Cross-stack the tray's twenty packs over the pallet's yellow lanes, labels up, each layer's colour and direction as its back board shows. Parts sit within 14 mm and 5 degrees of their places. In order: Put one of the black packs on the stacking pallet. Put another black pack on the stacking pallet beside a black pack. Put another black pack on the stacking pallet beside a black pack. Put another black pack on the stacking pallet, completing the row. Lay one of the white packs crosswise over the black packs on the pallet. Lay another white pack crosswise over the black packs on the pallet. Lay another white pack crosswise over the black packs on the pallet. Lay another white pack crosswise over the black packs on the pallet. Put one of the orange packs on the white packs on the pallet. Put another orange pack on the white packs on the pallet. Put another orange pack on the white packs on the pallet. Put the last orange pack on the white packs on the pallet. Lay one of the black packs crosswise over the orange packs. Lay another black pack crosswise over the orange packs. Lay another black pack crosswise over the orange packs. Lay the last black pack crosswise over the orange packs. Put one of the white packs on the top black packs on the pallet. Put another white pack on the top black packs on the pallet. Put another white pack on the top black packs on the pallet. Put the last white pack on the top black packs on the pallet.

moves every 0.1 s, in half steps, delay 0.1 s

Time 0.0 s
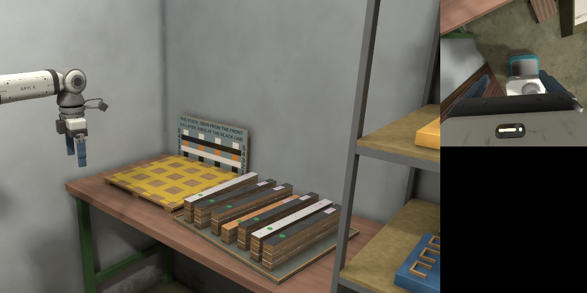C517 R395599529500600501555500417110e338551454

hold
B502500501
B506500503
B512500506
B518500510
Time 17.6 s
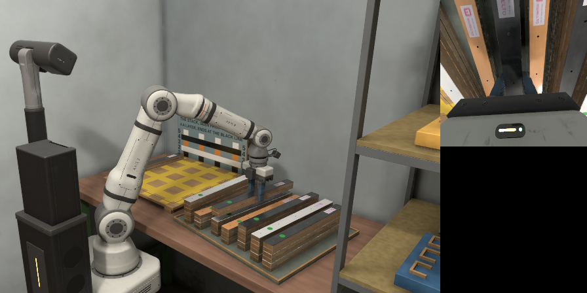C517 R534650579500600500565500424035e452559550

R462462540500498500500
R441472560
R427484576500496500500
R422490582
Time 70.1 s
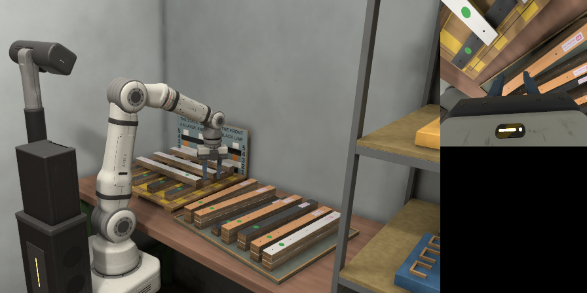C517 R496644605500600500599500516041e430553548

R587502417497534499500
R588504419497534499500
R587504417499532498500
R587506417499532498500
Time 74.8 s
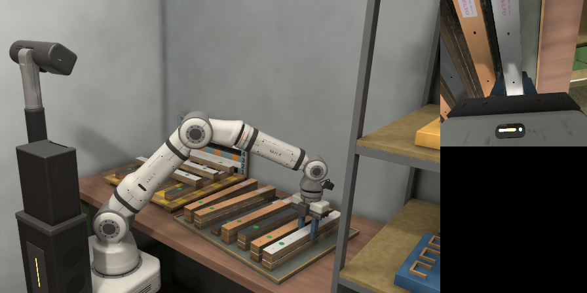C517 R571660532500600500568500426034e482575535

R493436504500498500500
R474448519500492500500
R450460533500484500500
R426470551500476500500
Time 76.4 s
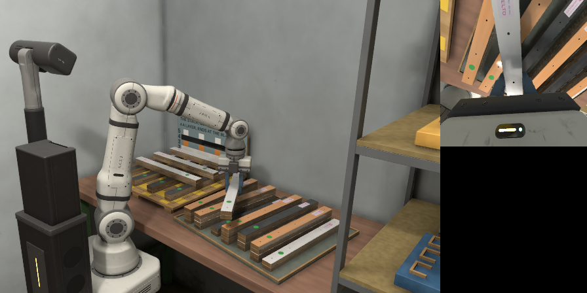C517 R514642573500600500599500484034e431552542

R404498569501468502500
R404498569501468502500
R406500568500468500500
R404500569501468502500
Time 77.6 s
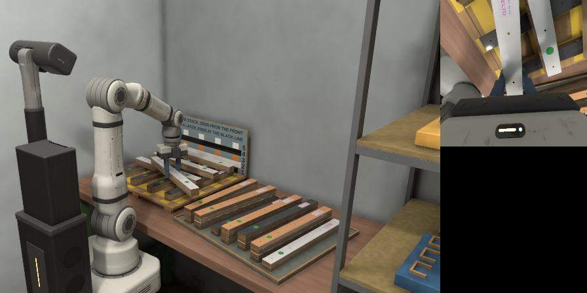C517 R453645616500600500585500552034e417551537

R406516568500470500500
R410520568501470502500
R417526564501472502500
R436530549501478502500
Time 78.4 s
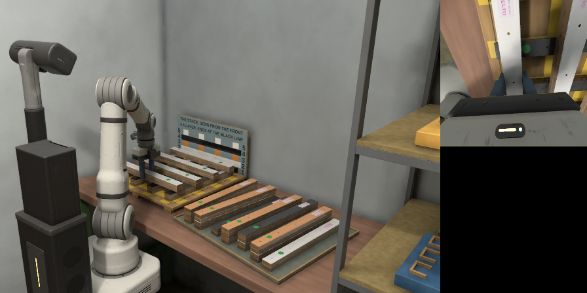C517 R426654636500600500566500576034e418552553

hold
R500500500
R500508500
R497516499
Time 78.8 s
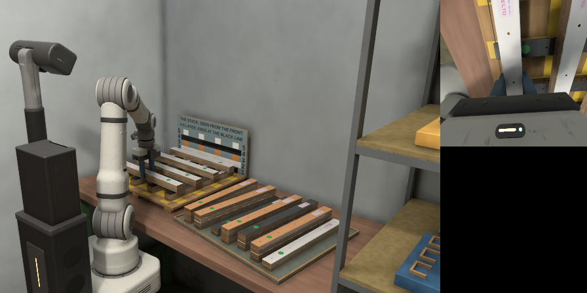C517 R427654636500600500566500575034e418552553

R497516499
R498510501500498500518
hold
hold
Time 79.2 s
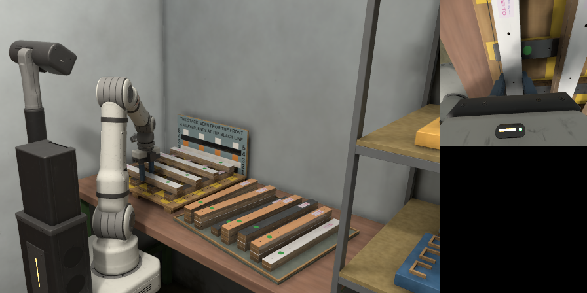C517 R426657635500600500565500576034e418553555

hold
hold
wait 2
R500502500500500500500
hold
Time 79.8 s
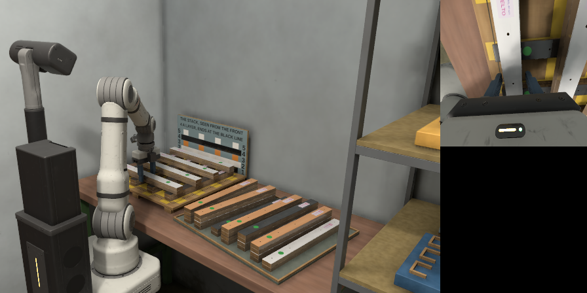C517 R426657636500600500565500576052e418553555

hold
R500498500
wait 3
R500476500
R503452498500502500500
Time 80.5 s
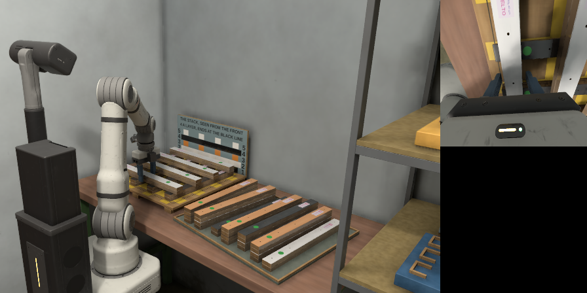C517 R426657636500600500565500576052e418553555

R518442491500510500500
R535452485500520500500
R554466481500530500500
R564478474500538500500
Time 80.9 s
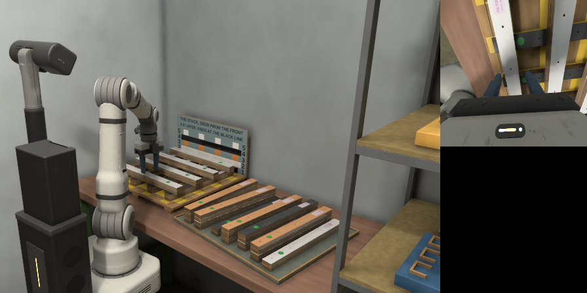C517 R431647634500600500572500569052e418552549

R570486473500540500500
R570490473500540500500
R570492473499540498500
R570496473499542498500
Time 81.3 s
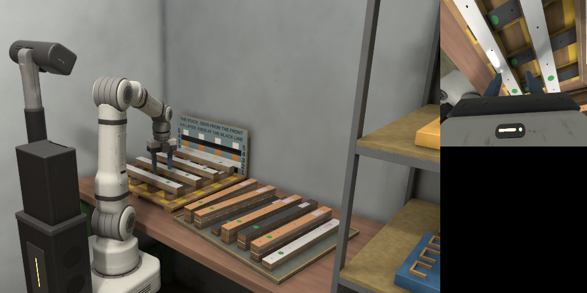C517 R445644628499600500588500547052e419551545

R570498473499542498500
R570500473500540500500
R570500473500540500500
R570502473499540498500
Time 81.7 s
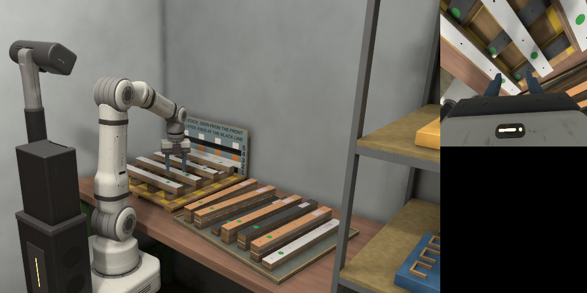C517 R458644623500600500597500523052e420551544

R570502473499540498500
R570504473499540498500
R570504473500540500500
R568508474500540500500
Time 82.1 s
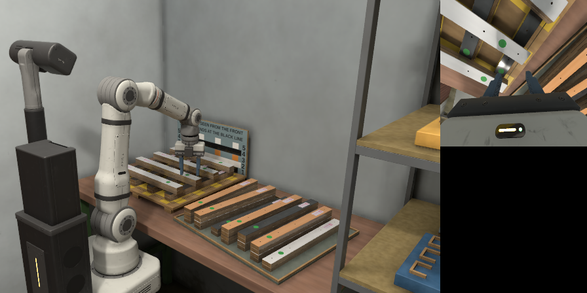C517 R474644617500600500600500491052e423552546

R568508474499540498500
R570508473499540498500
R571510474499540498500
R570514473500540500500
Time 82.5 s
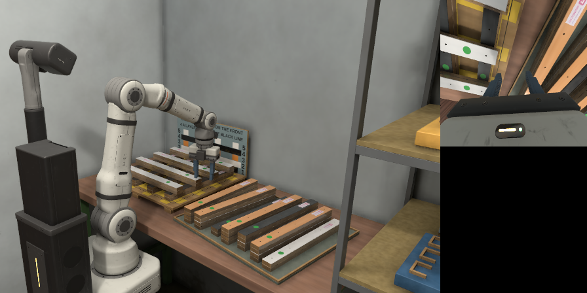C517 R488646611499600500593501463052e428552548

R570518473499540498500
R568522474499540498500
R557528478499534498500
R544530484500526500500
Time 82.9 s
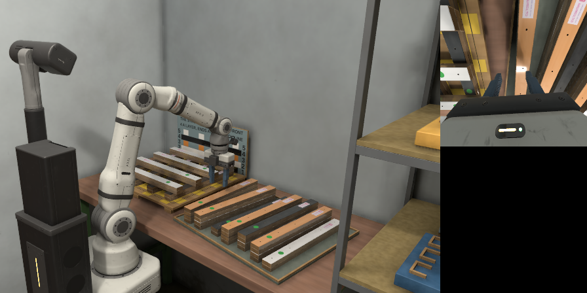C517 R502650606500600500579500439052e435554551

R524522490500514500500
hold
hold
hold
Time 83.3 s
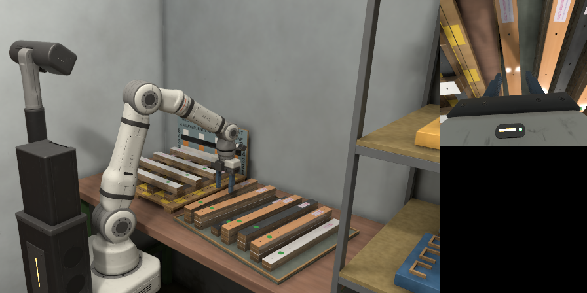C517 R506654604499600500573500432052e439555553

R500516500
R500534500
R500544500
R500538500500500500460
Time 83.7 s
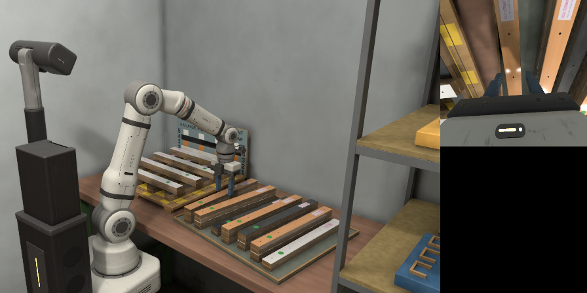C517 R506658604500600500573500432052e440555554

R500524500500500500460
R500510500502500499460
R500502500502500499460
R500500500500500500465
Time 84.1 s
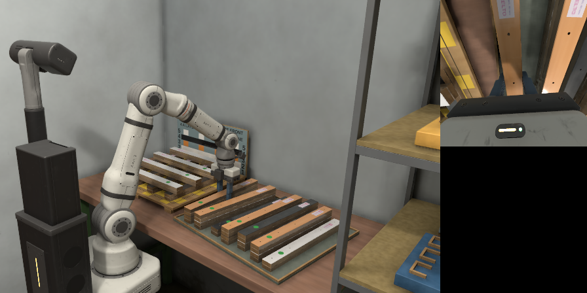C517 R506662604500600500573500432035e442556556

R500500500
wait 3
R500476500
R498454501
R489436509
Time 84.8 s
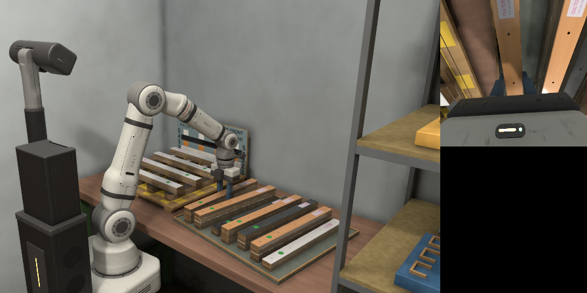C517 R506661604500600500573500432034e442556555

R478436521
R459442544
R440452563
R427466576
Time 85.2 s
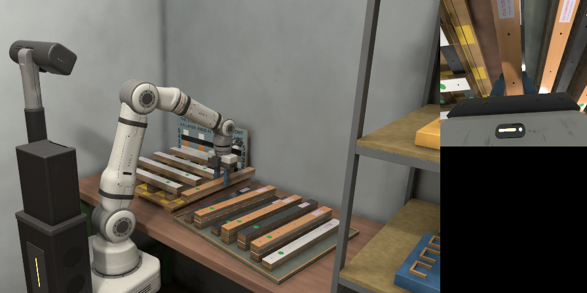C517 R502649608500600500573500432034e436554553

R422474579
R422478582500498500500
R422482582
R422486582
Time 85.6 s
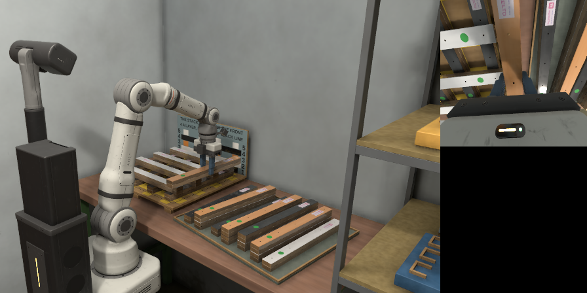C517 R487643624500600500573500432034e432554556

R422488582
R422490582
R422494582
R422496582502498499500
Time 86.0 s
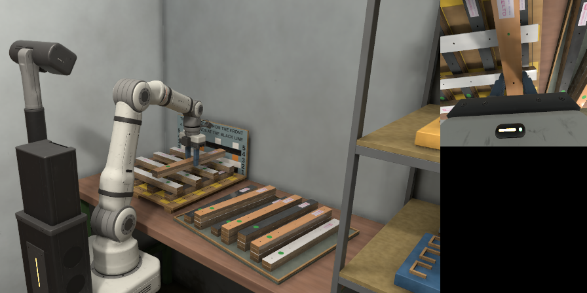C517 R471641641500600499574499432034e430555562

R423496584
R422498582501498502500
R422498582501498502500
R422502582
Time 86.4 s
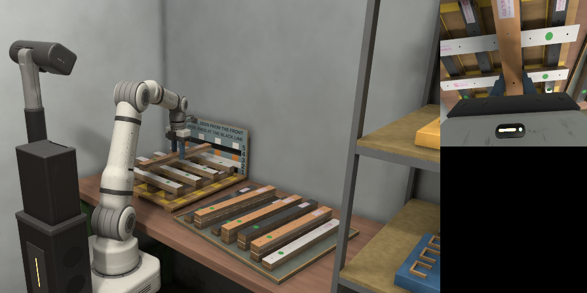C517 R457640656501600500574499433034e428558572

R420502583
R422506582
R423508581
R426512577500498500500
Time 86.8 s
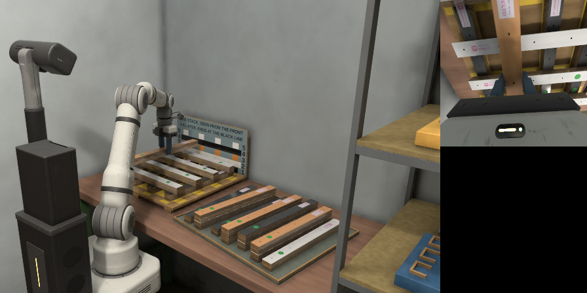C517 R439641675500600500575500433034e424564585

R431516574
R446522557
R464524537
R483514515
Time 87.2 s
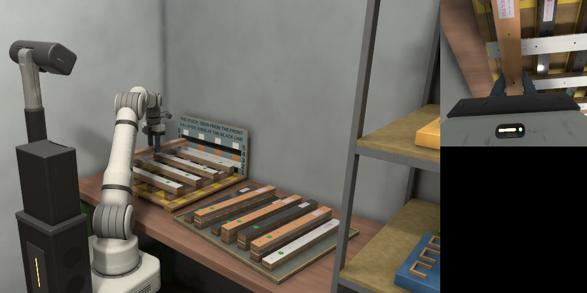C517 R425645690500600499575499434034e420572598

R494504506
hold
R502498499
R501500497
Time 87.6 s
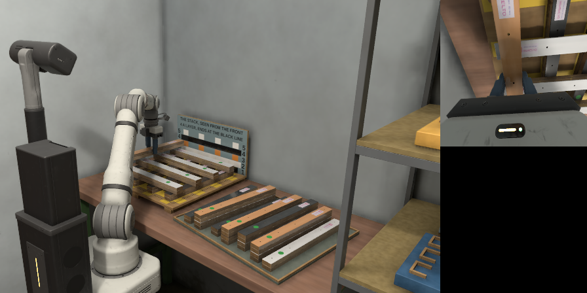C517 R423647692500600500575500434034e419574600

R502508499
R502518499
R502518499
R500510500500500500518
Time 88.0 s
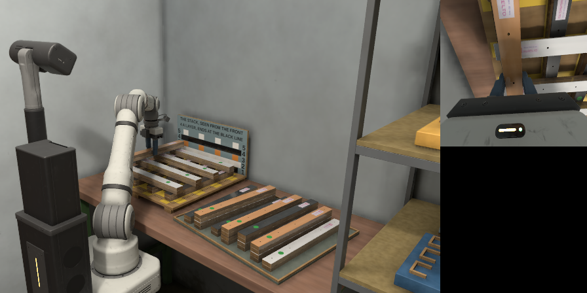C517 R423648692500600500575500434034e419574600

R500504500
hold
hold
hold
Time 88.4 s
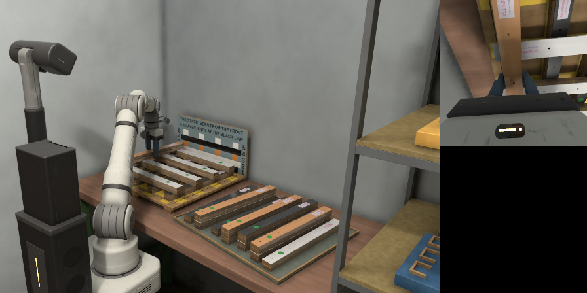C517 R423650692500600500575500434043e419574601

hold
hold
hold
R499476498
R501454497
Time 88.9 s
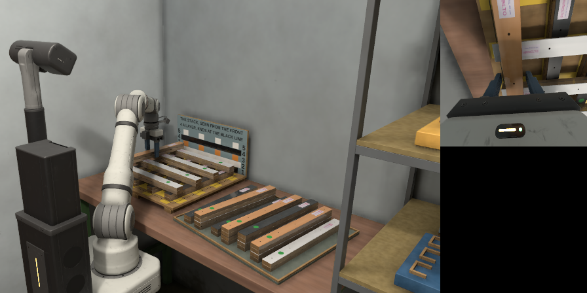C517 R423650692500600500575500434052e419574601

R512446485
R527460471
R550472448500502500500
R567480430500504500500
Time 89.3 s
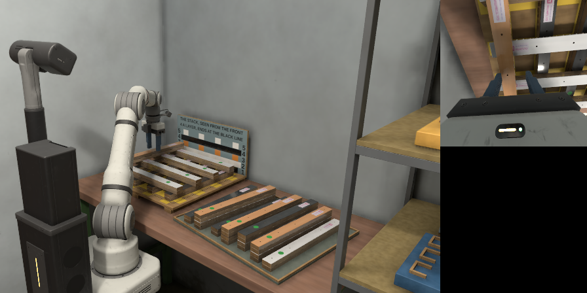C517 R427641688500600500575500434052e420571597

R578486418
R581492414500504500500
R581496414
R583498413500504500500
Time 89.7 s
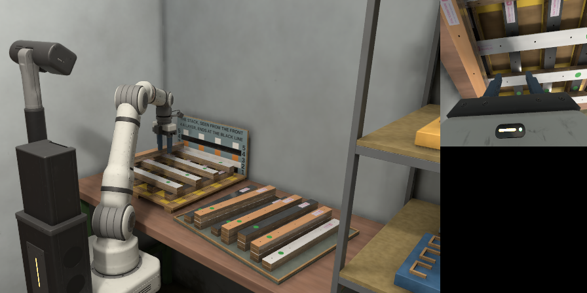C517 R442639672500600500573500432052e424563583

R581502414
R581504414498504501500
R581504414497504499500
R581506414499504498500
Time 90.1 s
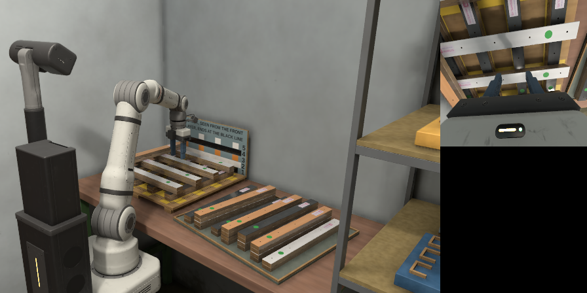C517 R459639654499600500572501430052e428558570

R581506414
R581508414500504500500
R582510416
R581510414499504498500
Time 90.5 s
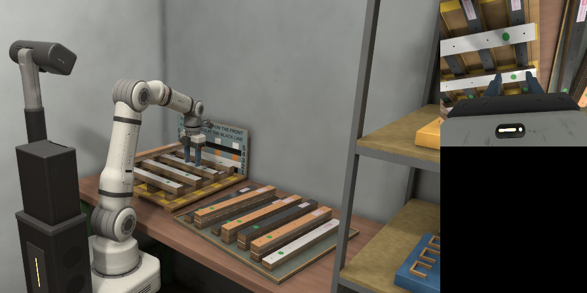C517 R475641636499600501570501428052e430555560

R581510414499504498500
R581512414
R582514416498504501500
R582516416
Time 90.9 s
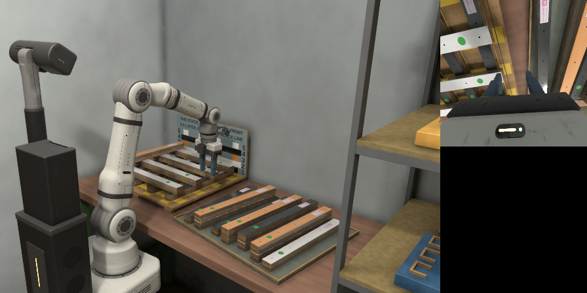C517 R492643619500600501568501427052e432554554

R582518416499504498500
R581520414499504498500
R578524418499504498500
R576528425
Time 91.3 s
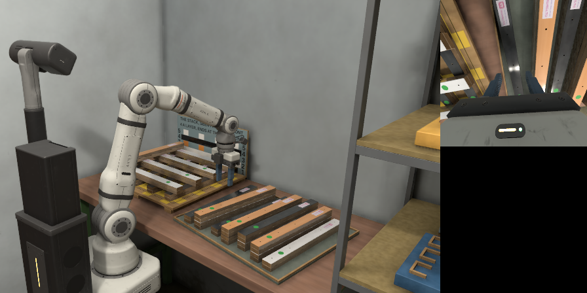C517 R508647601499600500566501425052e437554551

R559530440499502498500
R542530457
R522520479
hold
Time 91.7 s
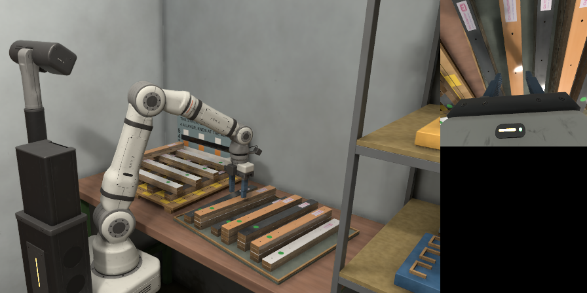C517 R518652590500600500565500424052e443556551

hold
hold
R500516500
R498534501
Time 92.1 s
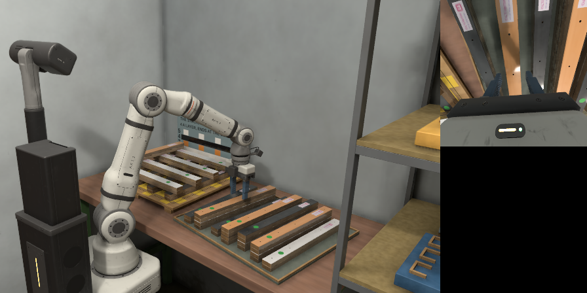C517 R520654589500600500565500424052e444556551

R498544501
R498538501500500500460
R500524500500500500460
R500512500500500500460
